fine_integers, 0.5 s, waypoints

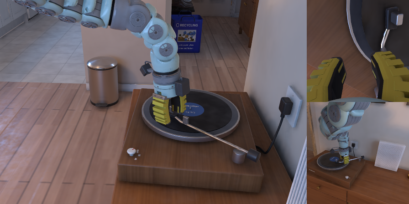R 338 318 923, 9 10 -99, -9 99 9, 36. Camera 816 -203 1345, -63 61 -48, 69 73 1
33768,31806,92338,-1376,30402,1435,3643

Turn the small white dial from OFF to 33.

32224,21350,90018,-1467,31353,150,3974
